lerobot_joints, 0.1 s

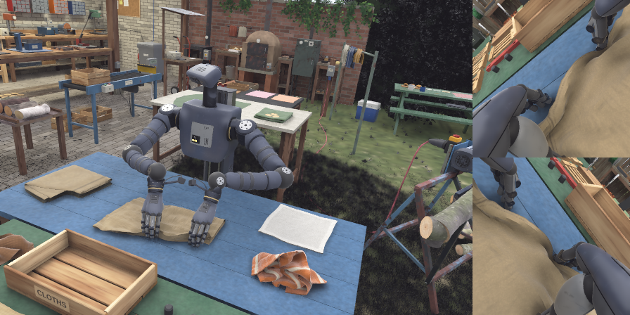R joints 66 4 -68 71 41 -69 35, 627 92 817, 0 0 -100, 89 46 0, 93, tips 15 -7 124, 20 98 126, 4 103 125, -13 104 122, -28 102 103. L joints 57 53 -61 104 45 -70 49, 590 260 817, 0 0 -100, -100 -1 0, 95, tips 15 7 124, 21 -103 125, 4 -103 125, -12 -104 122, -28 -102 104. Torso joints 592. Base. Camera 1603 787 1621, -86 -34 -38, -40 91 9
{"right_j1.pos": 66.5, "right_j2.pos": 3.7, "right_j3.pos": -68.1, "right_j4.pos": 71.2, "right_j5.pos": 40.6, "right_j6.pos": -69.2, "right_j7.pos": 35.3, "right_grip.pos": 97, "right_thumb_x.pos": 15.3, "right_thumb_y.pos": -7.3, "right_thumb_z.pos": 124.2, "right_index_x.pos": 20.5, "right_index_y.pos": 98.4, "right_index_z.pos": 126.4, "right_middle_x.pos": 4.0, "right_middle_y.pos": 103.2, "right_middle_z.pos": 125.2, "right_ring_x.pos": -12.5, "right_ring_y.pos": 103.9, "right_ring_z.pos": 121.6, "right_little_x.pos": -28.1, "right_little_y.pos": 102.3, "right_little_z.pos": 103.3, "left_j1.pos": 57.4, "left_j2.pos": 53.2, "left_j3.pos": -61.4, "left_j4.pos": 103.7, "left_j5.pos": 44.9, "left_j6.pos": -70.0, "left_j7.pos": 49.0, "left_grip.pos": 99, "left_thumb_x.pos": 15.3, "left_thumb_y.pos": 6.6, "left_thumb_z.pos": 124.3, "left_index_x.pos": 21.2, "left_index_y.pos": -102.7, "left_index_z.pos": 125.0, "left_middle_x.pos": 3.9, "left_middle_y.pos": -103.4, "left_middle_z.pos": 125.1, "left_ring_x.pos": -12.4, "left_ring_y.pos": -103.7, "left_ring_z.pos": 121.7, "left_little_x.pos": -27.9, "left_little_y.pos": -102.0, "left_little_z.pos": 103.5, "t1.pos": 592.0, "forward.pos": 0.0, "left.pos": 0.0, "turn_left.pos": 0.0}

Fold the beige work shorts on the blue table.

{"right_j1.pos": 67.9, "right_j2.pos": 3.7, "right_j3.pos": -67.1, "right_j4.pos": 72.0, "right_j5.pos": 41.1, "right_j6.pos": -70.6, "right_j7.pos": 35.2, "right_grip.pos": 75, "right_thumb_x.pos": 15.0, "right_thumb_y.pos": 6.0, "right_thumb_z.pos": 124.9, "right_index_x.pos": 20.6, "right_index_y.pos": 91.9, "right_index_z.pos": 125.4, "right_middle_x.pos": 4.0, "right_middle_y.pos": 91.0, "right_middle_z.pos": 125.2, "right_ring_x.pos": -12.5, "right_ring_y.pos": 91.7, "right_ring_z.pos": 121.6, "right_little_x.pos": -28.2, "right_little_y.pos": 95.6, "right_little_z.pos": 107.1, "left_j1.pos": 59.2, "left_j2.pos": 53.3, "left_j3.pos": -60.4, "left_j4.pos": 104.4, "left_j5.pos": 46.1, "left_j6.pos": -71.9, "left_j7.pos": 48.5, "left_grip.pos": 74, "left_thumb_x.pos": 15.5, "left_thumb_y.pos": -5.7, "left_thumb_z.pos": 124.5, "left_index_x.pos": 21.2, "left_index_y.pos": -89.9, "left_index_z.pos": 125.5, "left_middle_x.pos": 3.8, "left_middle_y.pos": -90.7, "left_middle_z.pos": 125.6, "left_ring_x.pos": -12.4, "left_ring_y.pos": -91.5, "left_ring_z.pos": 121.7, "left_little_x.pos": -27.4, "left_little_y.pos": -95.2, "left_little_z.pos": 107.3, "t1.pos": 591.9, "forward.pos": -0.1, "left.pos": 0.0, "turn_left.pos": 0.0}
